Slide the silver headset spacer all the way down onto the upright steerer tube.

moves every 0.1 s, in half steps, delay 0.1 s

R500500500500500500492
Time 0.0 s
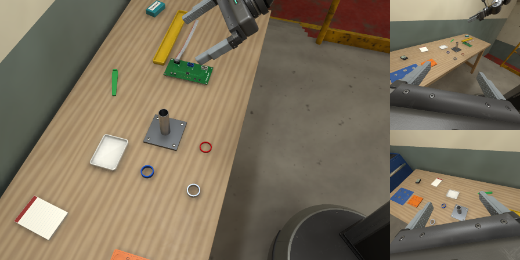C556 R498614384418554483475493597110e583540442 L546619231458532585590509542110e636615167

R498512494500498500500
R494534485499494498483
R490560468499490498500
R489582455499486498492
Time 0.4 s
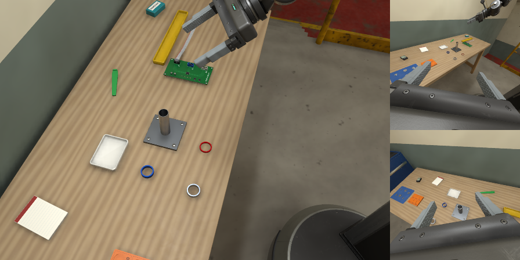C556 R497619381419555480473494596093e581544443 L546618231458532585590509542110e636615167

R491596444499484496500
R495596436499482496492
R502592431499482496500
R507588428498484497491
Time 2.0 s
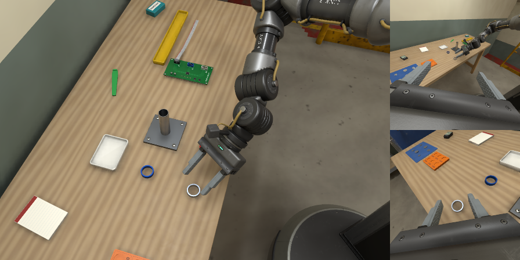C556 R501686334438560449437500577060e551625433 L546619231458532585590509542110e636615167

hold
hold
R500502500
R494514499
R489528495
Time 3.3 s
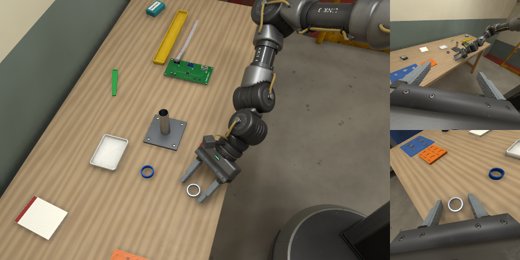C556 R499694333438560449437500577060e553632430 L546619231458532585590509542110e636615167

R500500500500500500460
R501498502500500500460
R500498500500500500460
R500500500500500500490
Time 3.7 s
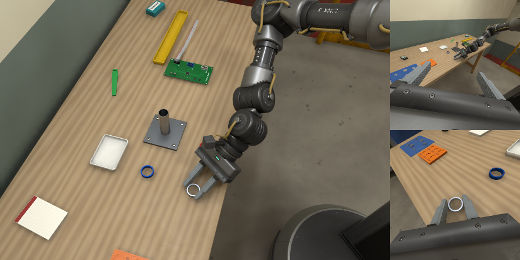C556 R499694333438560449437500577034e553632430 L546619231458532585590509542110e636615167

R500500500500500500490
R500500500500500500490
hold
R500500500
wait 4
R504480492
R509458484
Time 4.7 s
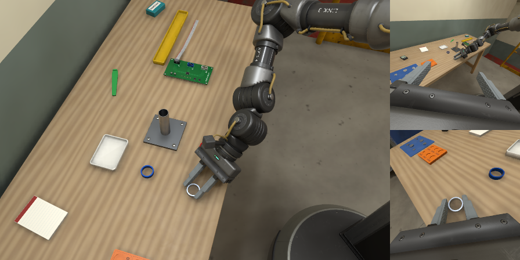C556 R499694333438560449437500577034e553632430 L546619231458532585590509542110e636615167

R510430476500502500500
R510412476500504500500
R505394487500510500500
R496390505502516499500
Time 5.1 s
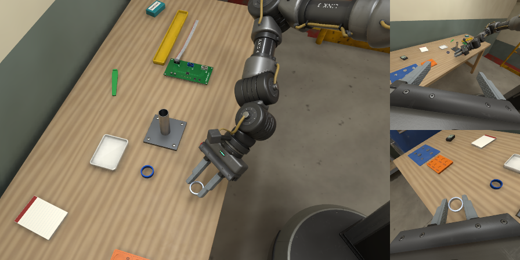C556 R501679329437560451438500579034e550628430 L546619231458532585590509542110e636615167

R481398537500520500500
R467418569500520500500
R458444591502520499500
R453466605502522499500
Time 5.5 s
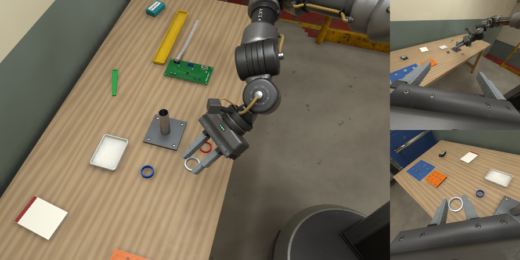C556 R497660337431560459449500586034e544614432 L546619231458532585590509542110e636615167

R452488610500522500500
R450504609500520500500
R452520607500520500500
R454530604500520500500
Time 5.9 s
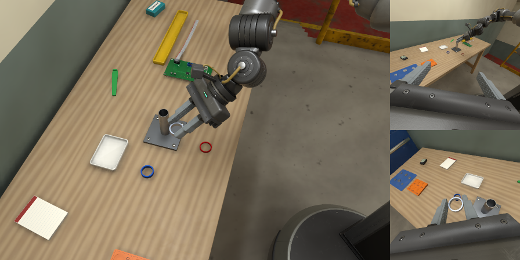C556 R487659359426560470463500593034e552598441 L546618231458532585590509542110e636615167

R461536589500516500500
R468536570501510502500
R479530548
R489524529
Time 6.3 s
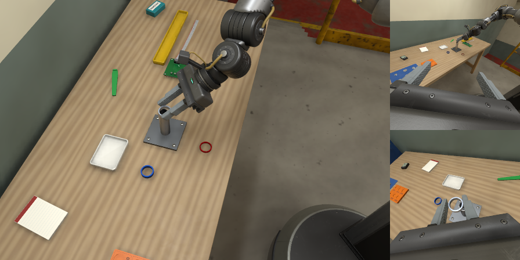C556 R479666376424560477471500596034e556592444 L546619231458532585590509542110e636615167

R496514515
hold
R500500500
hold
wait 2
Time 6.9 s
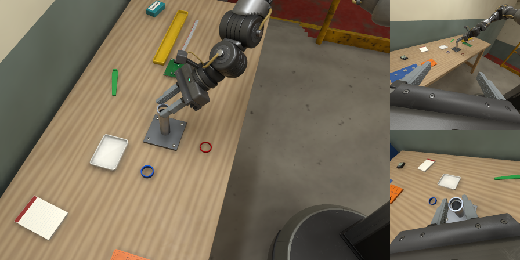C556 R478668379423560478472500596034e556592445 L546619231458532585590509542110e636615167

R500504500
R500510500
R500512500
R500512500
R500512500
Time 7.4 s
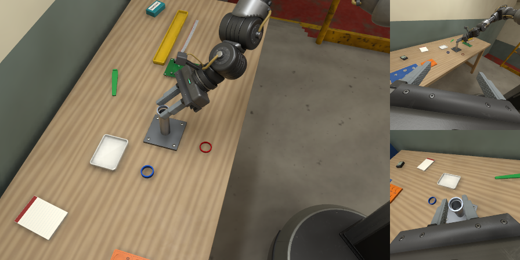C556 R478670379423560478472500596034e556593444 L546619231458532585590509542110e636615167

R500510500
hold
hold
hold
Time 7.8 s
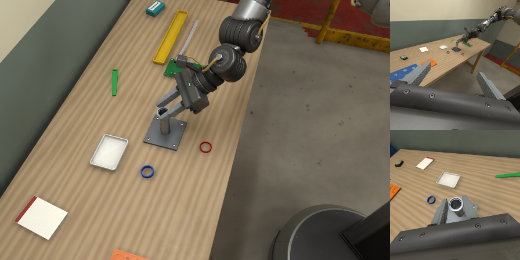C556 R478672379423560478472500596034e556594444 L546619231458532585590509542110e636615167

R500512500
R500526500
R500544500
R500554500
R500556500
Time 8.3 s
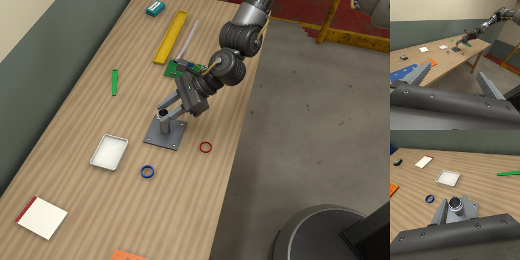C556 R478676379423560478472499596034e555598443 L546618231458532585590509542110e636615167

R500552500500502500500
R501546502
R501538502
R502530499
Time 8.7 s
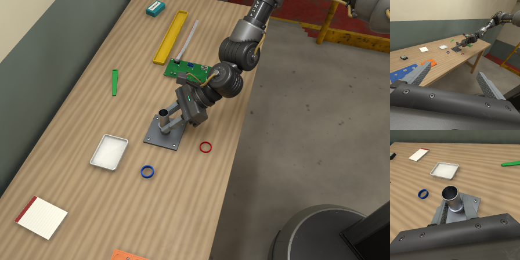C556 R478687379423560478472500596034e554606442 L546619231458532585590509542110e636615167

R502524499
R503518501
R502512499
R502506499
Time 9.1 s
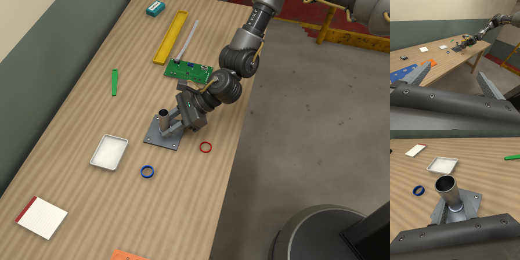C556 R478693379423560478472500596034e554610440 L546619231458532585590509542110e636615167

hold
hold
R501502502499500498526
R501500502
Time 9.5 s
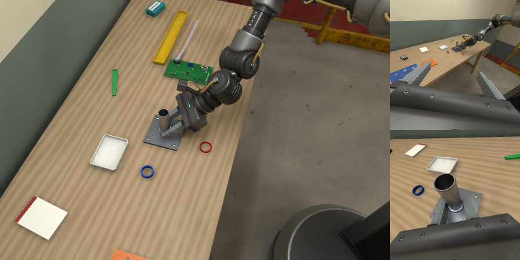C556 R478693379423560478472500596034e554610440 L546619231458532585590509542110e636615167

hold
R503498501
R514484503
R526468506
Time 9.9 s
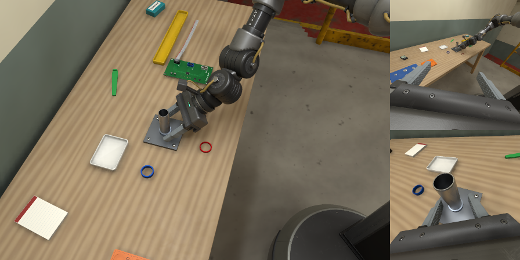C556 R479692379423560477472501596060e554609441 L546619231458532585590509542110e636615167

R542448512
R553430515
R558416518
R556414515
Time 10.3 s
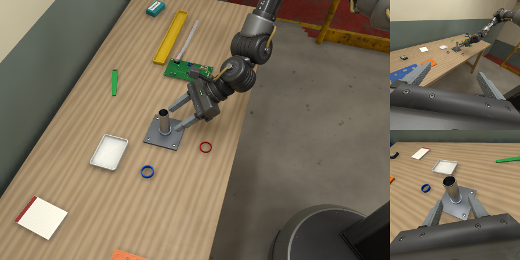C556 R489679382423560478472501596060e557594445 L546619231458532585590509542110e636615167

R545430513e523420513
R532452507
R515474504
hold
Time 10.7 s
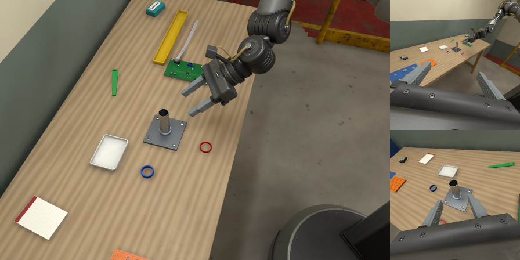C556 R496668384423560478472500596060e560583447 L546619231458532585590509542110e636615167

hold
hold
hold
hold
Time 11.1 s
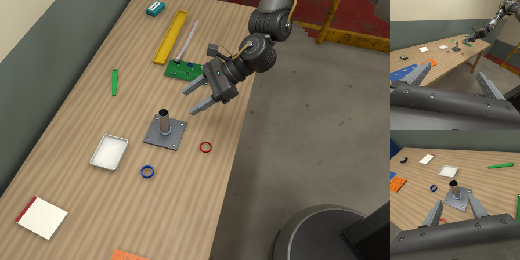C556 R496668384423560478472501596060e561581447 L546619231458532585590509542110e636615167

hold
hold
hold
hold
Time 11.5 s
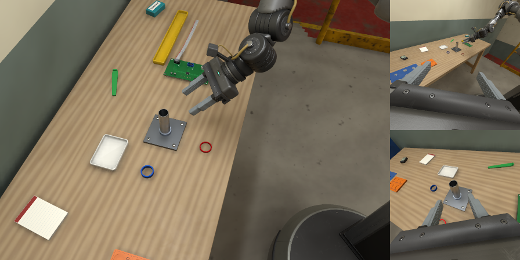C556 R496668384423560478472501596060e561581447 L546619231458532585590509542110e636615167

hold
hold
hold
hold
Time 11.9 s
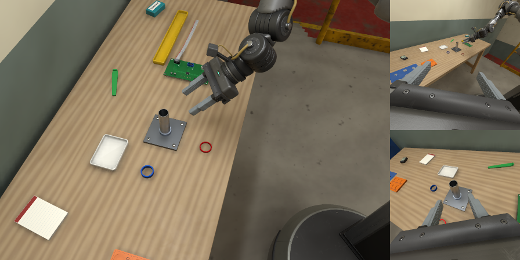C556 R496668384423560478472501596060e561581447 L546619231458532585590509542110e636615167

done
